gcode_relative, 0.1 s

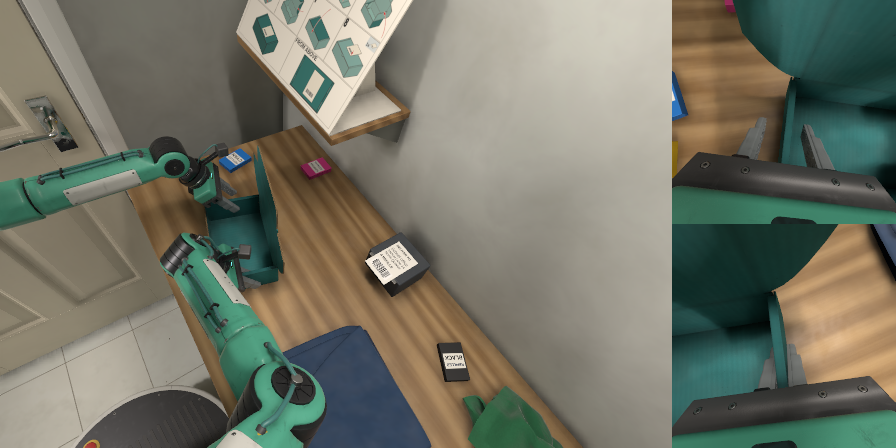R 491 144 24, 53 -22 -82, -37 -93 2, 9. L 567 361 65, 50 -21 -84, -41 -91 -2, 47. Base. Camera 330 -204 803, 46 37 -81, 75 -64 13

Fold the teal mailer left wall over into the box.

T1 G91 G1 X-1.8 Y-7.4 Z0.4 A0.3 B0.1 C0.3 S0.0
T2 G91 G1 X0.6 Y14.5 Z17.2 A0.6 B3.6 C0.0 S70.4
